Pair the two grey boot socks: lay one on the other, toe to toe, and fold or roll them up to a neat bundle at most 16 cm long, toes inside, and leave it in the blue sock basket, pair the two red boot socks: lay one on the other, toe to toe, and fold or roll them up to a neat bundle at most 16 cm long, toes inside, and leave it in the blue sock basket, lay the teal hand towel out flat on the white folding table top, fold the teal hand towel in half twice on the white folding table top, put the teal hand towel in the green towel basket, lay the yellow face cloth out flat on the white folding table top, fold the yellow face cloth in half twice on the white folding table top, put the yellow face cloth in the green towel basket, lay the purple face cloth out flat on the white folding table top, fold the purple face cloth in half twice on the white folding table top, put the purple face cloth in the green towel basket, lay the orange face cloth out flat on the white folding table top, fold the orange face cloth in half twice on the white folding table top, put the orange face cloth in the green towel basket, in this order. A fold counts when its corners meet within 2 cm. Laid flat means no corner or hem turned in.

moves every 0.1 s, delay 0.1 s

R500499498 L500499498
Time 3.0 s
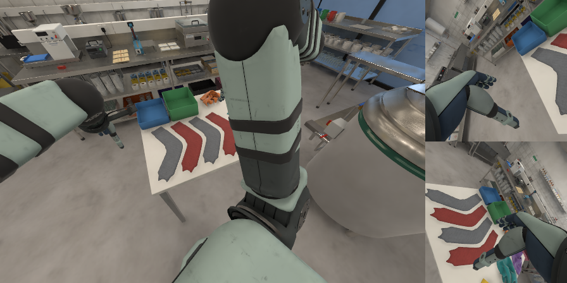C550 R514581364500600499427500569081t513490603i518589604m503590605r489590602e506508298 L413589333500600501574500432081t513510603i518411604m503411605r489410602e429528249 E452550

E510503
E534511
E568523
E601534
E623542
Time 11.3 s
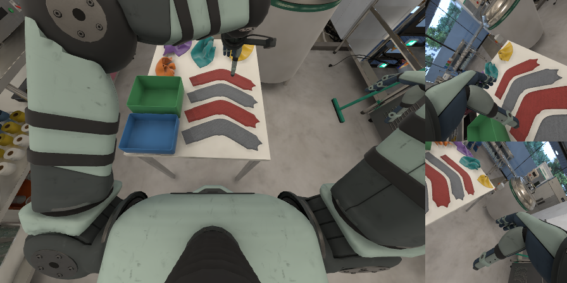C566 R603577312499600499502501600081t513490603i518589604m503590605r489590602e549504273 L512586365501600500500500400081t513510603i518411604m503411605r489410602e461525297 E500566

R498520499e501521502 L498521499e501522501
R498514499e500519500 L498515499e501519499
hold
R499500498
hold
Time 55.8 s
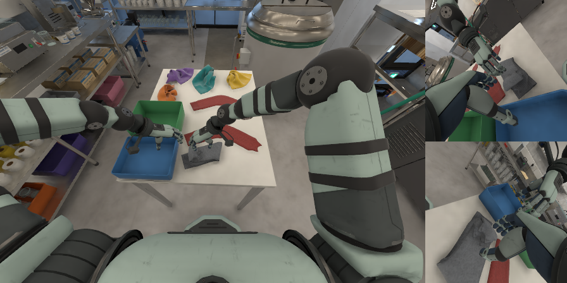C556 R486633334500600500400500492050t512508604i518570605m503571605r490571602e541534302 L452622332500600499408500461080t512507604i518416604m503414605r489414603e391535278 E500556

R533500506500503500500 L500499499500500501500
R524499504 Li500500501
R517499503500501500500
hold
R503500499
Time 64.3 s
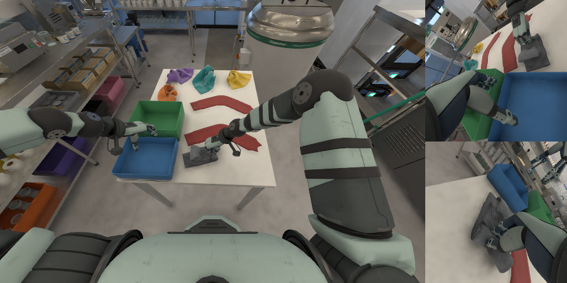C556 R495650337500600500400500505003t511527605i517543605m503543605r489540603e546545308 L430618333500600500439500421080t512507604i517414605m503414605r489414603e380539261 E500556

R500492499
R498487499500498500500
R496484498
R495483498500497500500
R493484498500496500500
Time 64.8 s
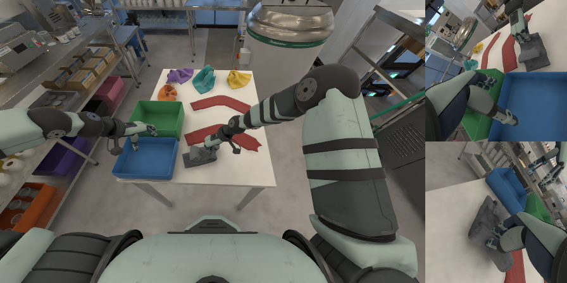C556 R495645337500600500400500503003t511527605i517543605m503543605r489540603e546541306 L430618333500600500439500421080t512507604i517414605m503414605r489414603e380538261 E500556

R490485498500495500500
R487487498500494500500
R485488497500493500500
R483491497500493500500
R483494496500493500500
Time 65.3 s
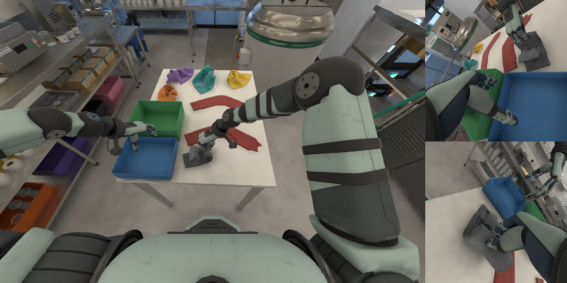C556 R488638336501600500400501493003t512527605i517543605m503543605r489540603e542538304 L430618333500600500439500421080t512507604i517414605m503414605r489414603e380538261 E500556

R483497496500493500500
R482499495500493501500
R482501495500493501500
R483502495500493500500
R483504495500494500500
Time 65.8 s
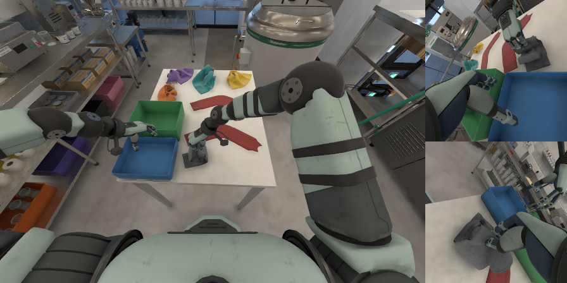C556 R479637335500600500402500481003t512528605i517543606m503543605r489540603e536540305 L430618333500600500439500421080t512507604i517414605m503414605r489414603e380538261 E500556

R485505495501495500500
R487507496501495500500
R490508496500496500500
R493507496
R496505497500499500500
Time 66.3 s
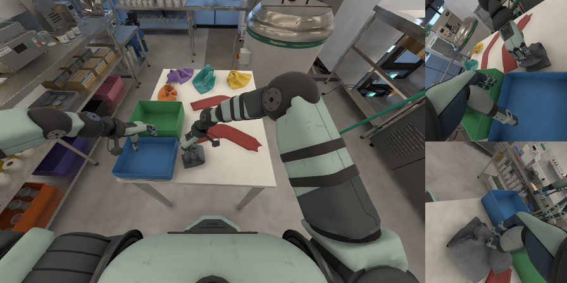C556 R471640333501600500404501471003t513528605i517543606m503543605r489540603e530545305 L430618333500600500439500421080t512507604i517414605m503414605r489414603e380538261 E500556

hold
hold
hold
R499499499
R496498499500500501500
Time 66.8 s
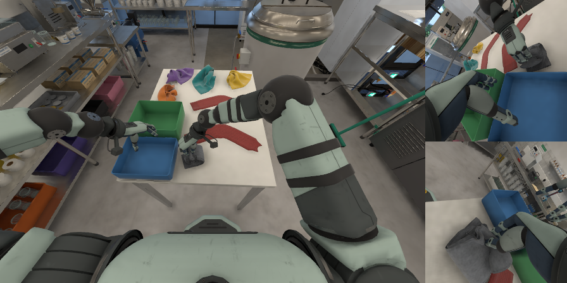C556 R469642332501600500405501470003t513528605i517543606m503543605r489540603e529547306 L430618333500600500439500421080t512507604i517414605m503414605r489414603e380538261 E500556

R494498498
R494499498
R497499498
hold
hold
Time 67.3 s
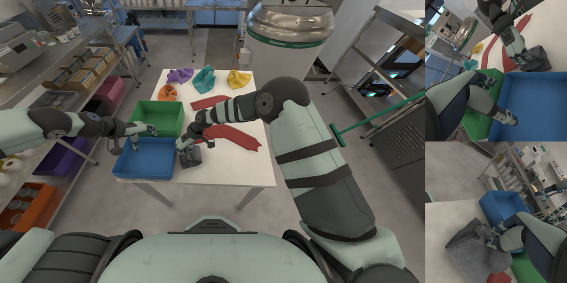C556 R467641332500600500405500470003t513528605i517543606m503543605r489540603e528547306 L430618333500600500439500421080t512507604i517414605m503414605r489414603e380538261 E500556

hold
R499500499t505537480i498480490m501491495r501500500
R497500498t502522491i499493496m501500498r500507500
R496501497t500502498i500510500m500510500r500511500
R496501497t500494499i500512500m501512500r500512500
R496501498501500501500t500491500i501512499m500512500r501509499
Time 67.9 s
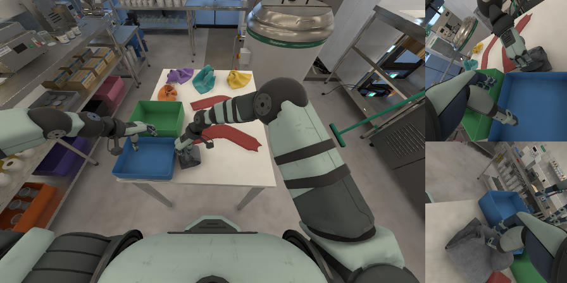C556 R465642332500600500405500470007t513530604i517549606m503549605r489548603e527547305 L430618333500600500439500421080t512507604i517414605m503414605r489414603e380538261 E500556

R496500498t500491500r501508499e501504502
Rt500496500i500503499m500503500e502503502
Rt500499500i500500501m500499500r500503500
Rt500501500
Rt500506499i500499500m500499500r500497500
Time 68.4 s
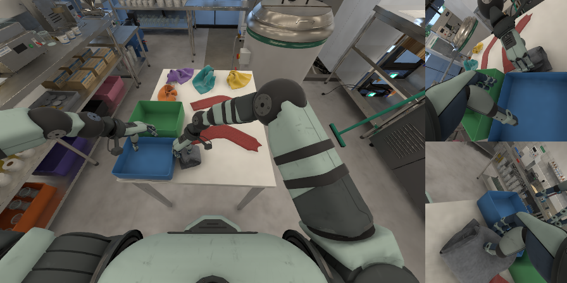C556 R464642331499600501405499470024t513521604i518558605m503557605r490557602e527548306 L430618333500600500439500421080t512507604i517414605m503414605r489414603e380538261 E500556

Rt501512498i500496499m500498500r500496500
Rt501514497i500494498m500498499
Rt501509498i500496499r500498500
Rt500503500m500499500r500498500
Rt500498501i500501500r500498500
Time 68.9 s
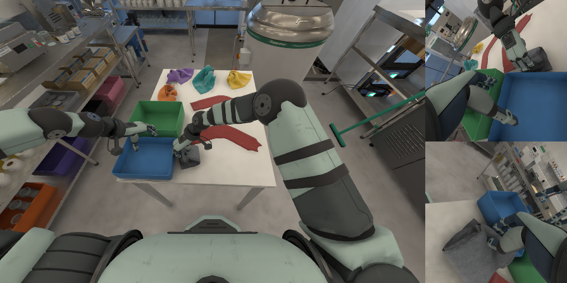C556 R464642331499600501405499470008t513533602i518553604m504555604r490553602e527548306 L430618333500600500439500421080t512507604i517414605m503414605r489414603e380538261 E500556

R499499499t499496502i500502501r500498500
R496499498r500498500
R492498497500500499500t500497501
R488496496t500499500m500499500r500498500e497504500
R488490496499501499500e500501500
R493480497499502500500t500499500e502493498
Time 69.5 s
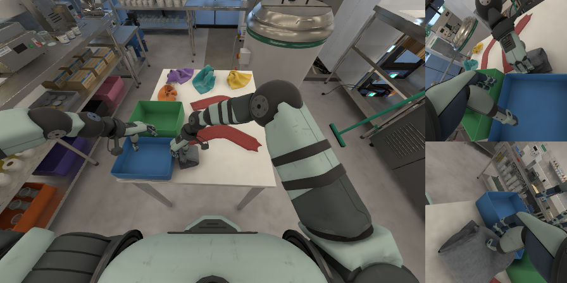C556 R460641331500600501405500470013t513529604i518555605m504554605r490551602e526549305 L430618333500600500439500421080t512507604i517414605m503414605r489414603e380538261 E500556

R498472499500502500500e503485495
R501472498500503500500t500495501m500501501r500506500
R502476498500503500500t500494501i500502500m500503501r500508500
R503485499500503500500
R502493500t500497500m500502500r500503500
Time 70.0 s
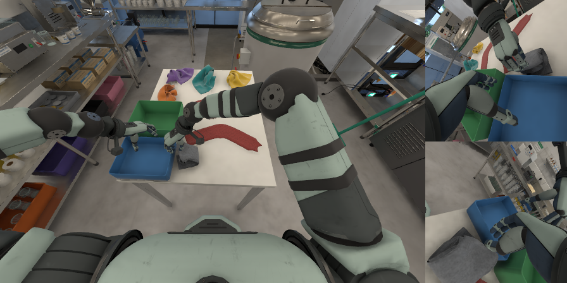C556 R458629330501600500403501475017t513525605i518555605m504555605r490554602e528541303 L430618333500600500439500421080t512507604i517414605m503414605r489414603e380538261 E500556

R501498500500501501500
hold
hold
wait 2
R503500499t500498500i500501500m500502500r500502500
R506500500t500495500i500505500m500505500r500505500
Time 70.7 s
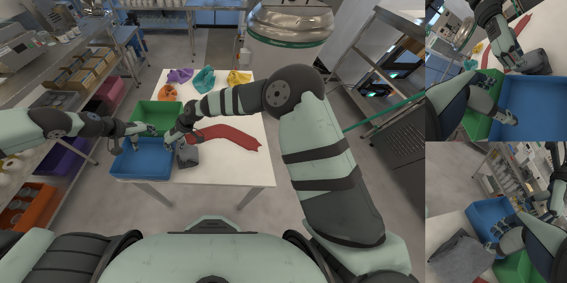C556 R459628330500600500403500476022t513522605i518557605m503556605r490557602e529540302 L430618333500600500439500421080t512507604i517414605m503414605r489414603e380538261 E500556

R511501500500501500500t500491500i500508500m500508500r500508500
R515502500500502500500t500489500i500511500m500510500r500510500
R518502501t500488500i500511500m500511500r500511500
R518502501501502500500t500488500i500511500m500512500r500512500
R517502501t500488500i500511500m500512500r500512500
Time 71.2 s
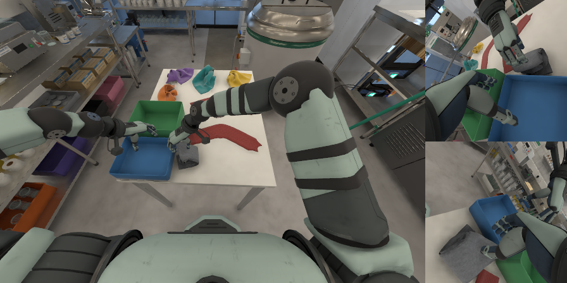C556 R464629331500600500402500478044t513511605i518568605m503567605r490568602e532539303 L430618333500600500439500421080t512507604i517414605m503414605r489414603e380538261 E500556

R516502500500502500500t500488500i500511500m500512500r500511500
R512502500t500489500i500510500m500511500r500510500
R508501500t500489499i500510499m500511500r500511500
Ri500507499
R502500499
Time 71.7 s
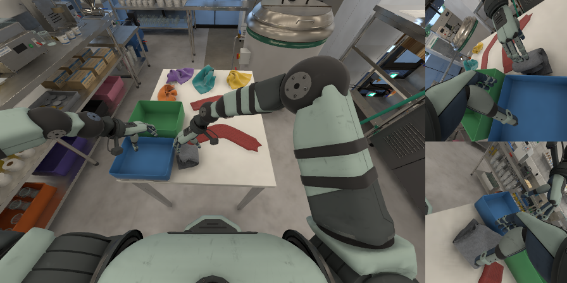C556 R471630331500600500402500480080t512493604i518585605m503585606r490586603e536537303 L430618333500600500439500421080t512507604i517414605m503414605r489414603e380538261 E500556

hold
hold
R501501499
R501504499
R502509499
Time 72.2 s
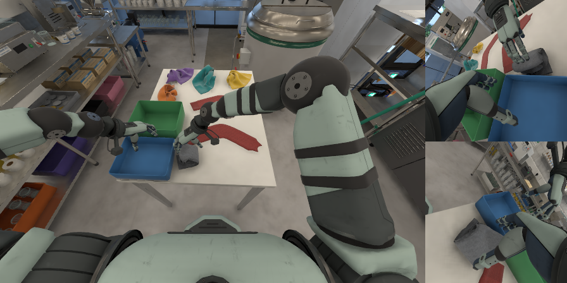C556 R471630331500600500402500480081t512490603i518589604m503589606r490590602e536538303 L430618333500600500439500421080t512507604i517414605m503414605r489414603e380538261 E500556

R502514499
R501517499
R501518499
R502518499
R502519499
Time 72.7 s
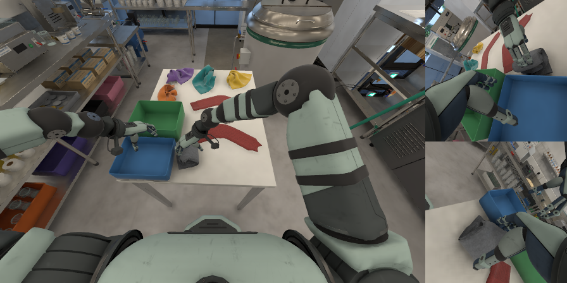C556 R471638331500600500402500480081t512489603i518589604m503589606r490590602e535542305 L430618333500600500439500421080t512507604i517414605m503414605r489414603e380538261 E500556

R502518500
R501516499
R501511499
R501506499
hold
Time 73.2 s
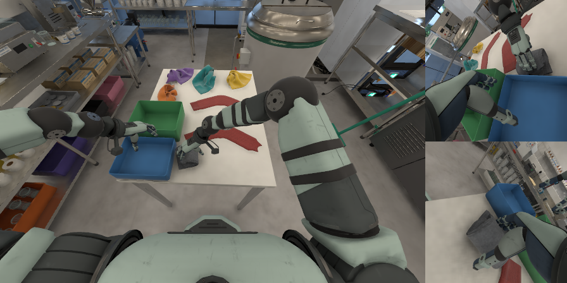C556 R472647331500600500402500480081t512489603i518589604m503590606r490590602e533549307 L430618333500600500439500421080t512507604i517414605m503414605r489414603e380538261 E500556

hold
hold
R502501499m500500499
hold
R501501499
hold
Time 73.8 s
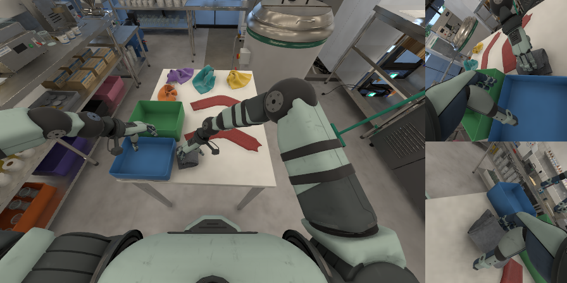C556 R472648332500600500402500480081t512489603i518589604m503590605r490590602e533549308 L430618333500600500439500421080t512507604i517414605m503414605r489414603e380538261 E500556

R501501499
R501501499m500500501
R501501499i499500500
R501501499m500499501
R501501500
R501501500
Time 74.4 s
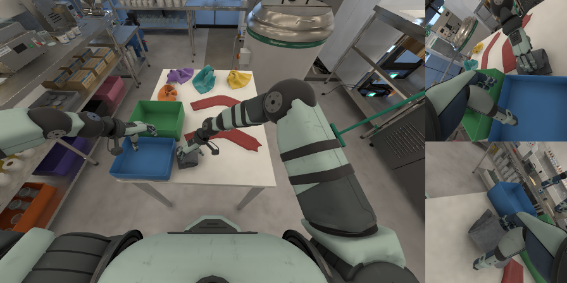C556 R472649332500600500402500480081t512489603i517589604m503590605r490590602e533550308 L430618333500600500439500421080t512507604i517414605m503414605r489414603e380538261 E500556

R501501499r500499499
R501501499
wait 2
Rt500507501i500499500m500497500r500496501
R501501499t500510501i500495501m500494500r500493501
R500501499t500509501m500495500r500493501
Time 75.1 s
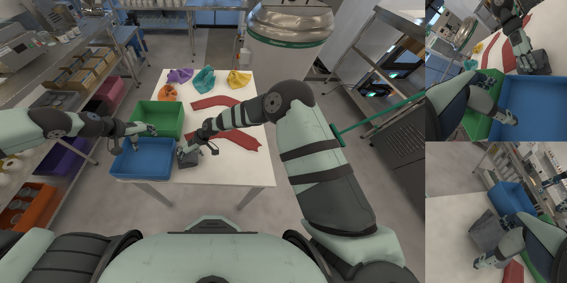C556 R472649332500600500402500480081t513493604i517588604m503589605r490588602e533550308 L430618333500600500439500421080t512507604i517414605m503414605r489414603e380538261 E500556

Rt500507500i500493501m500495500r500494500
R499500499t500506500i500493500m500494500r500495500
Rt500506500r500495500
R499501498t500507500i500495500m500494500r500494500
Rt500507500i500494500m500494500r500494500
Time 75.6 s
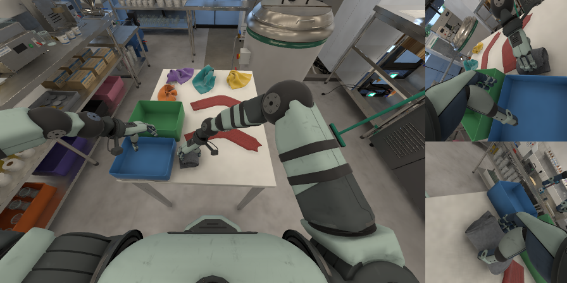C556 R471649332500600500402500480064t513504604i517579605m503581605r490580602e533550308 L430618333500600500439500421080t512507604i517414605m503414605r489414603e380538261 E500556

R499501499t500507500i500493500r500494500
R499501499t500506500i501494500m500495500r500494500
Rt500505500i500493500m500495500r500494500
R499501498i500493500m500495500r500495500
Rt500503500m500495500r500495500
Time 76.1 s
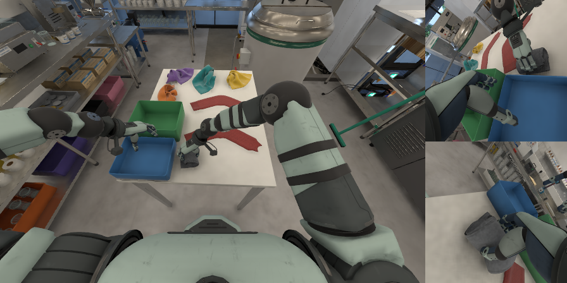C556 R470650331500600500402500480048t513511604i518572605m503573605r490571602e532551308 L430618333500600500439500421080t512507604i517414605m503414605r489414603e380538261 E500556

R499502499t500503500i500494500m500495500r500495500
Rt500504500m500495500r500495500
R500501498i500495500m500495500r500495500
R500501498i500495500r500495500
R499501498t500504500m500496500r500495500
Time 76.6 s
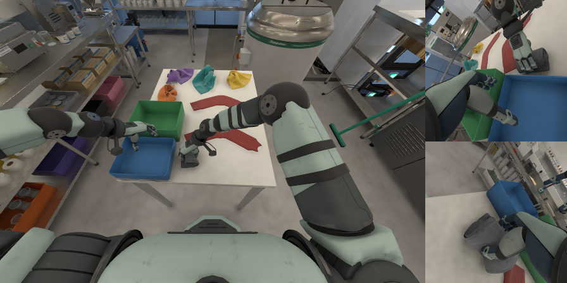C556 R469650331500600500402500480041t512512604i517566605m503566605r490565602e531551308 L430618333500600500439500421080t512507604i517414605m503414605r489414603e380538261 E500556

R499502499i500495500m500496500r500496500
R499502499t500505500m500496500r500496500
Ri500496500m500496501r500496500
R500501498t501500500i500496500m500496501r500496500
R499501498i500496500m500496500r500496500
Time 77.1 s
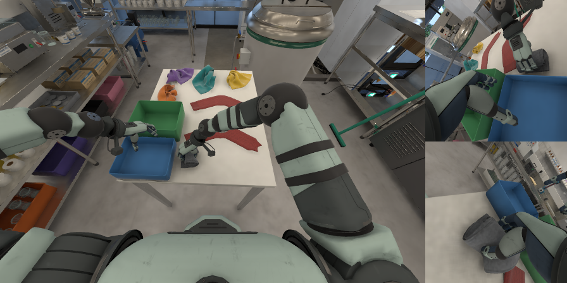C556 R468650331500600500402500480037t512513605i517562605m503562605r490560602e531552308 L430618333500600500439500421080t512507604i517414605m503414605r489414603e380538261 E500556

Ri500495500m500495500r500496500
R500502499i500495500m500495500r500496500
R500502499t500502500i500495500m500495500r500496500
R499501498i500495500m500495500r500495500
Ri500494500m500495500r500495500
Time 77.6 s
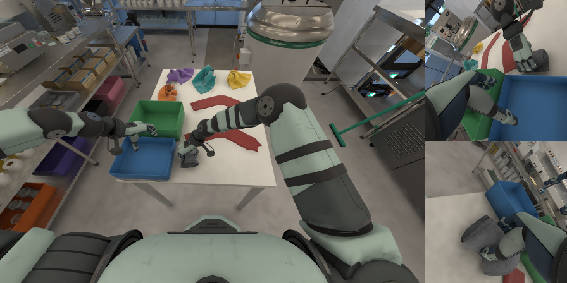C556 R467650331500600500402500480035t513509605i517558605m503556605r490555602e530552308 L430618333500600500439500421080t512507604i517414605m503414605r489414603e380538261 E500556

R500502499t500503500i500494500m500495500r500495500
R500502499t500503500i500494500m500495500r500495500
Ri500493500m500495500r500495500
Ri500492499m500495500r500495500
Rt500504500i500491499m500494500r500494500
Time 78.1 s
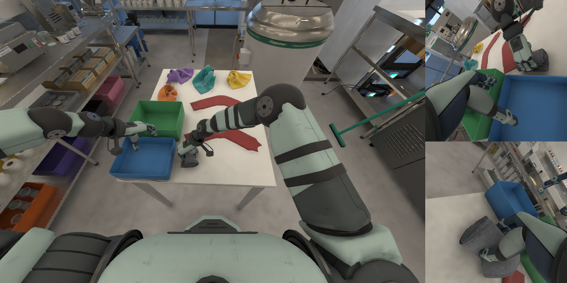C556 R467650331500600500402500481032t512507605i518552606m503551606r490549603e530552308 L430618333500600500439500421080t512507604i517414605m503414605r489414603e380538261 E500556

Ri500495499m500494500r500494500
Ri500498499m500494499r500494499
Rm500493499r500493499
R502502499m500493499
R502501499t500509500i500496499m500498499r500497499
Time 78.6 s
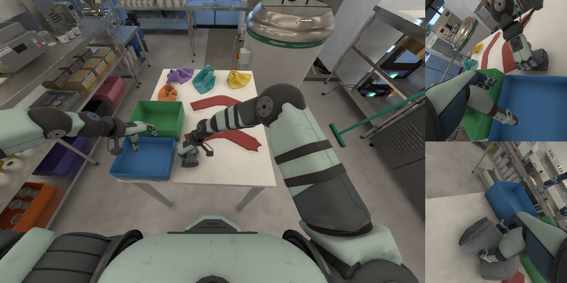C556 R467650331500600500402500481029t512505604i518548606m503545606r489542603e530552308 L430618333500600500439500421080t512507604i517414605m503414605r489414603e380538261 E500556

Rt501516499i499493498m501498498
Rt501522498i499489497m501496497r501498499
Rt501521498
Rt501520497i500490496m500494498
Rt501519497i500489496m500493498
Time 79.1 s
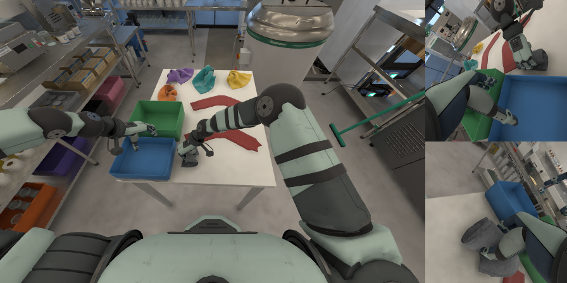C556 R467650331500600500402500481020t513511604i518544605m503543605r489541603e530552308 L430618333500600500439500421080t512507604i517414605m503414605r489414603e380538261 E500556

hold
Rt501519497m501493498
Rt501520497i498489496m501493497
Rm501492497
Ri498489496
Rt501521497i498489496
Rm501492497r500497499
Rt501522497
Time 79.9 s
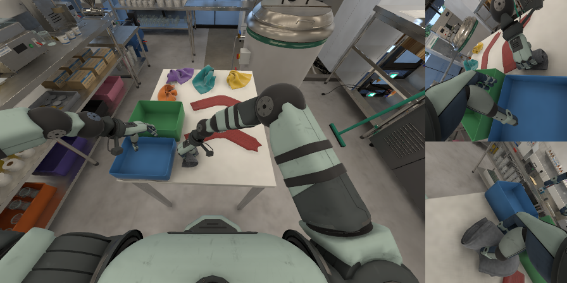C556 R467650331500600500402500480019t513511605i519543606m503542606r489541603e530552308 L430618333500600500439500421080t512507604i517414605m503414605r489414603e380538261 E500556

Rt501523496i497488495
Rt501524496
R502501499 L500499500
R502499499i501488495 L498498501500499500500
R502496499 L494497503500498500500
R501492498 L488494505500497500500
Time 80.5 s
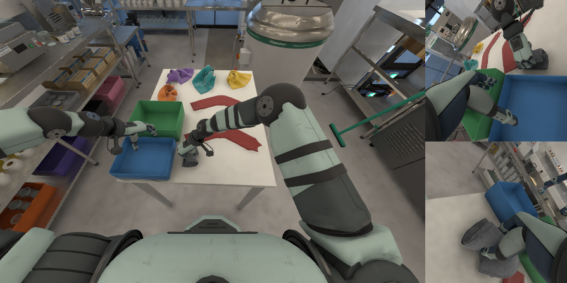C556 R467650331500600500402500480018t512510605i514542605m503541606r489540603e530552308 L429617333500600500439500421080t512507604i517414605m503414605r489414603e380538261 E500556

R501487498 L483492508500495500500
R501483498500501501500 L479491511500494500500
R501481498 L478491513500494500500
R500481499 L479491516501493501500
R500481499 L480491517501493501500
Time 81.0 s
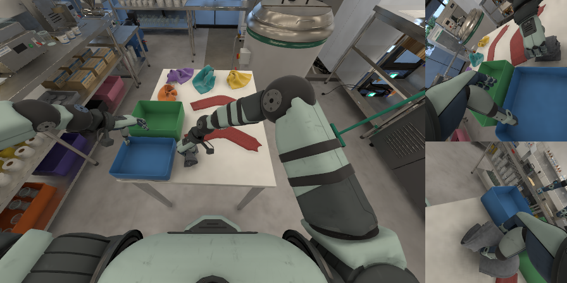C556 R467643330500600500402500481018t512510605i514541605m503540606r489540603e531546306 L420614339501600499446500416080t512507604i517414605m503414605r489414603e380538259 E500556

R500481499 L482492518500495500500
R500482498 L484493519500497500500
R499483498500501500500 L484493520
R497483499 L485493521
R495483498500501500500 L485493522
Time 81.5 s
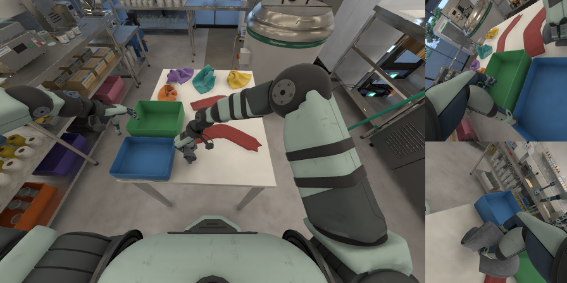C556 R466634330500600500402500482018t512510605i514541605m503540606r489540603e532540303 L410610349500600500453500412080t512507604i517414605m503414605r489414603e382537264 E500556

R494483498500501500500 L486494523
R493484498 L486494523
R491484499500501501500 L488494524
R492486498500502500500 L490495522
R494489498 L493496518
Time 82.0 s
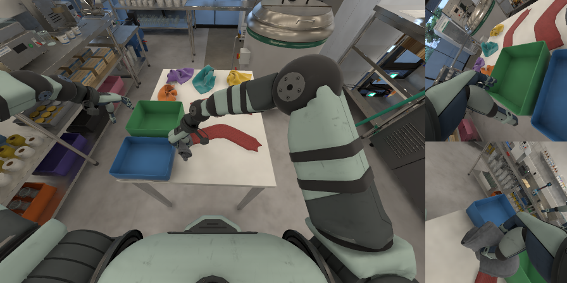C556 R462625330499600500401499483018t512510605i514541605m503540606r489540603e532536301 L402608362500600500453500412080t512507604i517414605m503414605r489414603e387536273 E500556

R495492498 L495497512
R497495498 L498497507
L500498503
hold
hold
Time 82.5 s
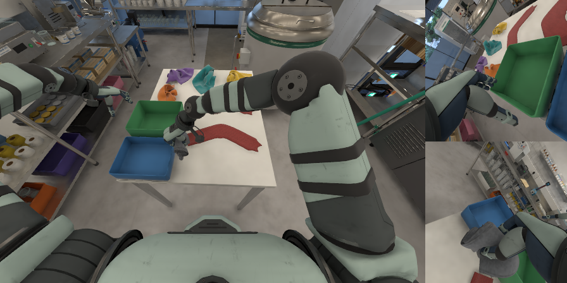C556 R460622329500600500401500484018t512510605i514541605m503540606r489540603e531534299 L399606368500600500453500412080t512507604i517414605m503414605r489414603e390538279 E500556

hold
L501499498
hold
hold
hold
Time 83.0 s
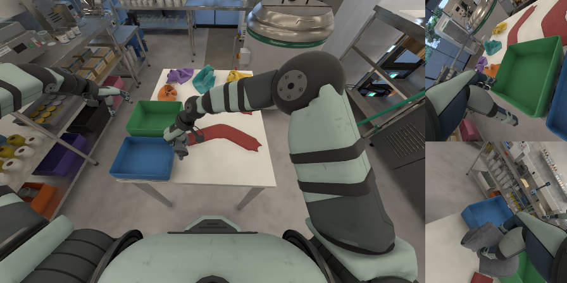C556 R460622329500600500401500484018t512510605i514541605m503540606r489540603e531534299 L399607368500600500453500412080t512507604i517414605m503414605r489414603e390538279 E500556

hold
hold
R501499499
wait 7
Re507505505
Re515510511
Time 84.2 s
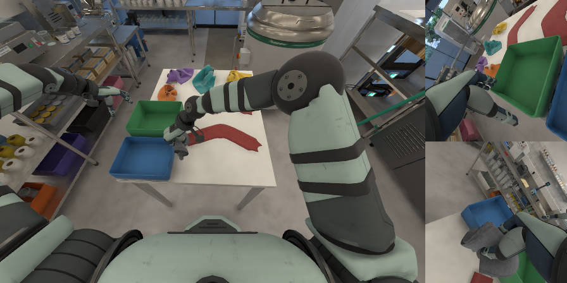C556 R460622329500600500401500484018t512510605i514541605m503540606r489540603e531534299 L399607368500600500453500412080t512507604i517414605m503414605r489414603e390538279 E500556

Re519514513
R501499499e518517513
Re516520513
R500499499500501501500e515522513
R500499498e512523512
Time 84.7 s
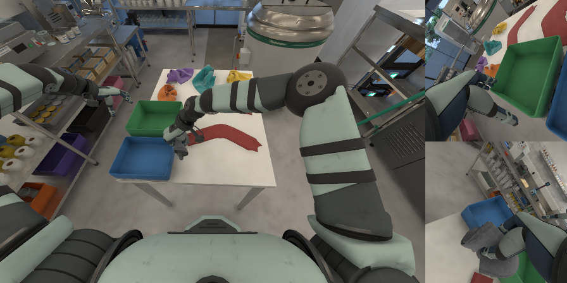C556 R460622329500600500401500484018t512510605i514541605m503540606r489540603e540541305 L399607368500600500453500412080t512507604i517414605m503414605r489414603e390538279 E500556

R500499499e509524511
R500499499e507526510
Re505527509
R500499498e502522506
R497498498
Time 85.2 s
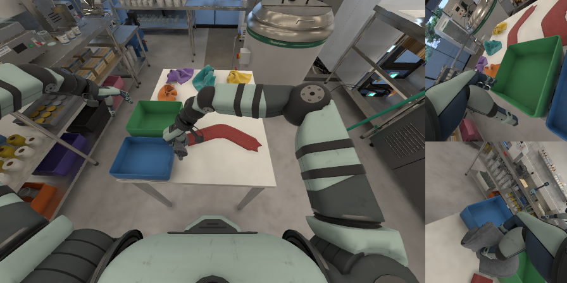C556 R460622329499600500401499485018t512510605i514541605m503540606r489540603e545554311 L399607368500600500453500412080t512507604i517414605m503414605r489414603e390538279 E500556

R492498497500502500500
R485497495500503500500
R479496494501504500500
R474496494501506500500
R472497494500507500500t502524496
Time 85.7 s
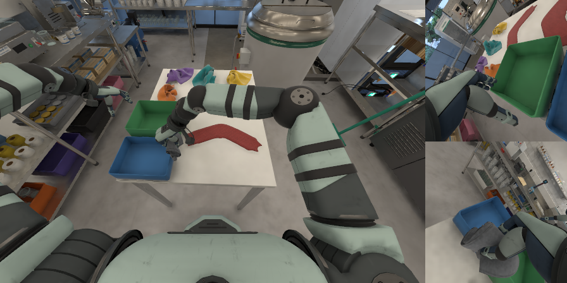C556 R452620328500600500401500489018t512510605i514541605m503540606r489541603e541556311 L399606368500600500453500412080t512507604i517414605m503414605r489414603e390537279 E500556

R472498494500507500500
R472498495501506501500
R474499496501506501500
R474502497500505500500
R473509498500504500500
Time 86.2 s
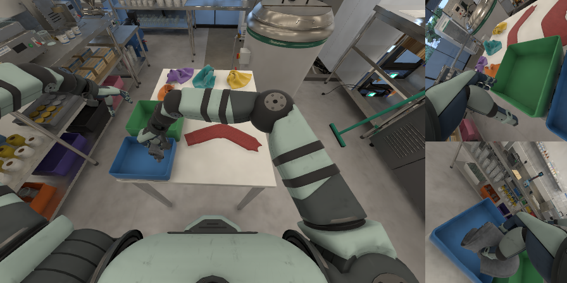C556 R437620326500600500400500501018t511511605i514541605m503541607r488541603e527556308 L399606368500600500453500412080t512507604i517414605m503414605r489414603e390537279 E500556

R473515498
R480519499501502501500
R487522499501502501500
R495526500e490526499
R500528499e495536502
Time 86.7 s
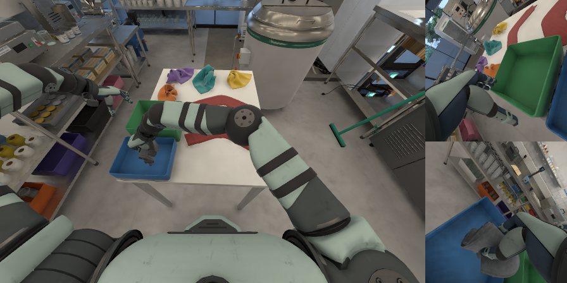C556 R426630326500600500400500505018t511511605i514541605m503541607r488541603e514562304 L399606368500600500453500412080t512507604i517414605m503414605r489414603e391537279 E500556

R503528498
R506528499
R509523499
R511518498
R510512499
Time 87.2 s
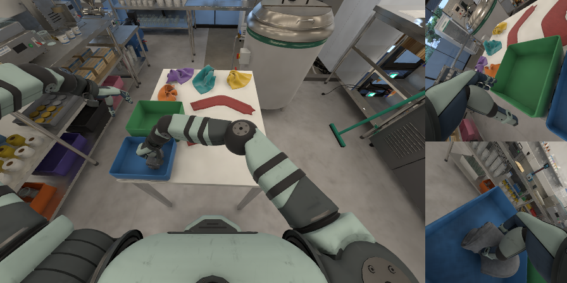C556 R428645326500600500400500505018t511511605i514541605m503541607r488541603e515575305 L399607368500600500453500412080t512507604i517414605m503414605r489414603e390538279 E500556

R506507499
R503503499500501500500
hold
hold
hold
hold
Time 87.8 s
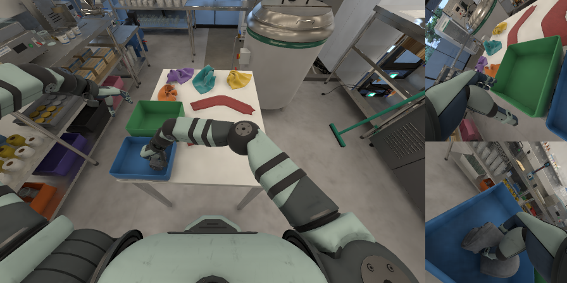C556 R430647326500600500400500505018t510511605i514541605m503541607r488541603e517577306 L399607368500600500453500412080t512507604i517414605m503414605r489414603e390538279 E500556

Rt503523496i502490496m501494497r501499500
R502500499t503514499i503500500m500507500r500509502
Rt502499500i502521502m500523501r498527501
Rt502491500i502531501m500537500r500534499
Rt502488499i501532498m501530497r501528497
Rt501489499i500525496m501517497r502514497
Rt500496500i500510498r501505498
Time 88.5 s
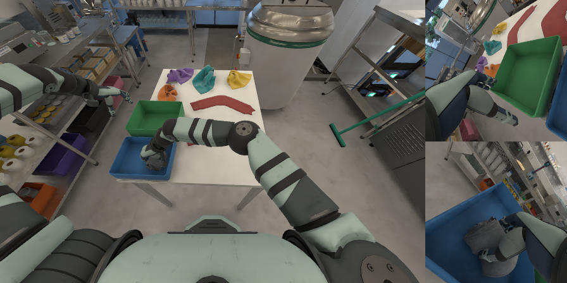C556 R430648326500600500400500505059t513503605i518573606m503576606r488575603e517577306 L399607368500600500453500412080t512507604i517414605m503414605r489414603e390538279 E500556

Ri500501500
Rt500501500
R502499498t500501500
hold
R502499499
